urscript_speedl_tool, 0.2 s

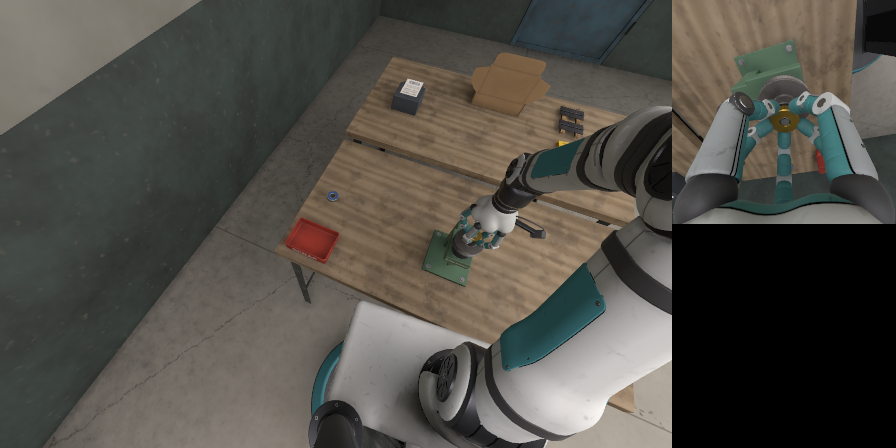R 382 680 357, 0 100 0, -100 0 7, 30, tips 0 -22 146, 22 -8 146, 15 18 146, -13 19 145, -21 -6 145. Camera 924, 0 87 50, 100 0 0

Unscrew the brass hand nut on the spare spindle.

speedl(in_tool([0.003, -0.002, -0.001, 0.01, 0.00, -1.93]), a=5)
rq_move(232)
set_thumb([0.000, -0.027, 0.019])
set_index([0.041, -0.008, 0.025])
set_middle([0.021, 0.033, 0.026])
set_ring([-0.023, 0.028, 0.020])
set_little([-0.029, -0.014, 0.020])
